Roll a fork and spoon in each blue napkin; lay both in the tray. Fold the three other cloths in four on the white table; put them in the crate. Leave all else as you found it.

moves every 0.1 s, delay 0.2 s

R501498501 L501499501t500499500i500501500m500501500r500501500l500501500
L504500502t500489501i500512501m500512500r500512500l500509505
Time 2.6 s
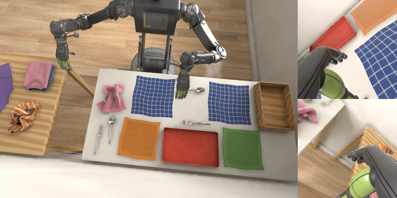C574 R369743388499600500488499401096t515488623i521606624m504606625r487607622l472604602e382744467 L542749339499600500513500599096t515512623i521394624m504394625r487393622l472396602e608735393

L509502504500499500500t500488501i500514501r500512500l500508504
L517504506500498500500t500486501i500513500m500512500r500512500
L523505507500497500500t500487500i500512500m500512500r500512500l501511503
L525506508500497500500t500488500i500512500m500512500r500512500l500513502
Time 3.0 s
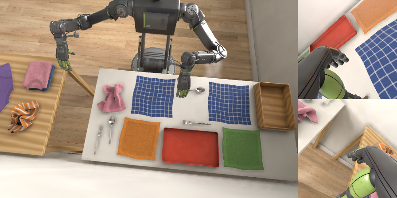C574 R369743388500600500488500401096t515488623i521606624m504606625r487607622l472604602e382744467 L545750340500600500511500599077t515499624i521409625m504406625r488406622l472406607e611736395

L525507509500497500500t500488500i500512500m500512500r500512500l500512501
L525508509500497500500t500489500i500512500m500512500r500512500l500508499
L525507509500497500500t500490500i500505500m500510500r500510500l500507499
L525507509500497500500t500498500i500504500m500505500r500505500l500503500
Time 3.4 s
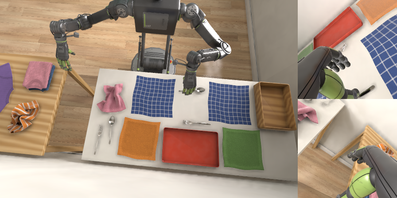C574 R369743388500600500488500401096t515488623i521606624m504606625r487607622l472604602e382744467 L554752343500600500507500600050t515486625i521422625m504419625r488419622l473420610e617736400

L526507509500497500500t500498500m500503500r500503500l500503500
L526507508499496500500t500498500i500503500
L524508508500496500500t500490498i500506499m500503499
L521512507500497500500t500496500i500502500m500502500
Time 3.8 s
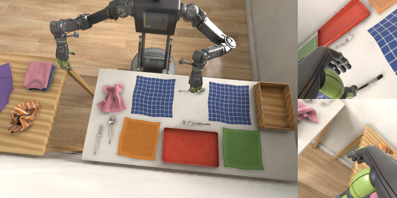C574 R369742388500600500488500401096t515488623i521606624m504606625r487607622l472604602e382744467 L566756346500600500501500600037t515480625i521428625m504428625r488427622l473425609e627735412

L516518506t500501500i500498500m500499500
L510519504m500499501
L504516502m500499500
L501510500
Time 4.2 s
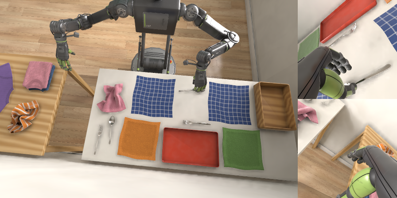C574 R369742388500600500488499401096t515488623i521606624m504606625r487607622l472604602e382744467 L573763349499600500499500600034t515477624i521429625m504428625r488428622l473426609e633734420

hold
hold
hold
hold
